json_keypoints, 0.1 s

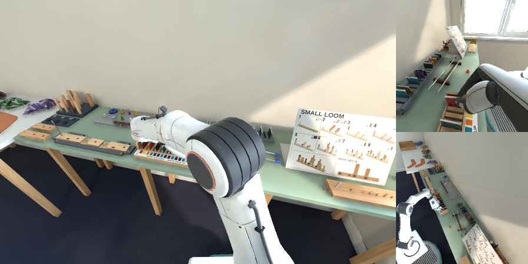R 589 159 95, 51 -24 -83, -37 -93 5, 0, tips 22 56 176, 23 76 178, 9 63 93, -14 60 84, -31 58 76. Camera 27 157 643, 78 -1 -62, -1 -100 0
{"arm": {"points": [528.7, 188.6, 194.3, 593.1, 168.7, 94.5, 585.7, 150.2, 95.4], "thumb": [22.3, 56.1, 176.3], "index": [23.4, 76.2, 178.5], "middle": [9.3, 63.0, 93.4], "ring": [-14.2, 59.5, 83.7], "little": [-30.7, 57.6, 75.9]}}

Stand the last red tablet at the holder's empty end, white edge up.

{"arm": {"points": [532.4, 188.4, 187.4, 596.9, 168.6, 87.6, 589.4, 150.1, 88.5], "thumb": [23.6, 60.6, 175.0], "index": [24.2, 71.7, 177.6], "middle": [9.3, 62.9, 93.5], "ring": [-14.3, 60.1, 82.8], "little": [-30.4, 58.0, 75.3]}}
